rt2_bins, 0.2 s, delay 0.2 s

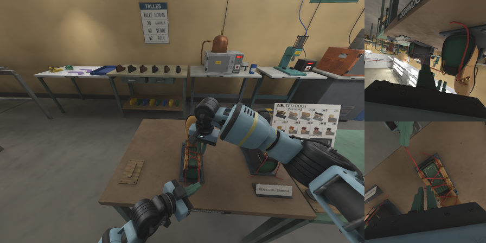R 509 -50 190, 0 0 -100, 32 95 0, 9. L 382 -34 124, 60 -75 -28, 78 62 2, 0. Base. Camera 149 7 615, 80 6 -60, 7 -100 0

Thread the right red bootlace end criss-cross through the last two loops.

0 131 129 137 128 128 128 234 113 125 109 139 138 117 255 128 128 128
